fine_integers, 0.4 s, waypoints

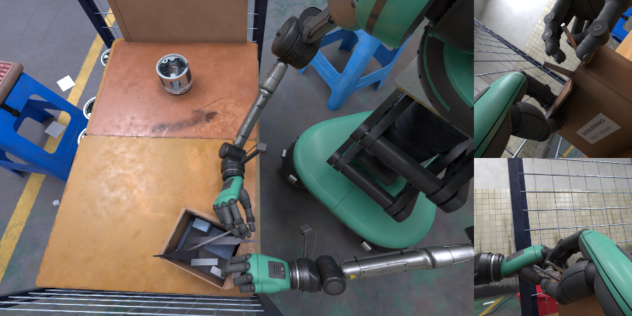R 515 -146 494, 31 92 -25, 66 -2 75, 20, tips 15 29 124, 23 64 125, 6 64 125, -10 40 65, -21 39 60. L 609 -106 462, 69 -38 -62, -29 64 -71, 5, tips 15 -37 124, 24 -55 125, 6 -60 125, -10 -43 56, -22 -42 51. Camera 565 -121 1092, -25 -28 -93, -72 69 -1
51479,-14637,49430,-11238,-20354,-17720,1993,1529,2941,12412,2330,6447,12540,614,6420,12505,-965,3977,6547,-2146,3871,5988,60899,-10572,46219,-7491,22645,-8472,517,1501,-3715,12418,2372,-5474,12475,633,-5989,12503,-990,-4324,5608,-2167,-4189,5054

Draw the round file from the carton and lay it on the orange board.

51714,-16517,49807,-10250,-19933,-18399,2004,1521,2928,12414,2330,6468,12545,630,6381,12498,-969,4032,6586,-2123,3872,5995,60830,-10526,46331,-7499,22617,-8513,0,1770,-4725,12115,2307,-5154,12367,577,-5260,12178,-1007,-4309,5588,-2128,-4190,5047
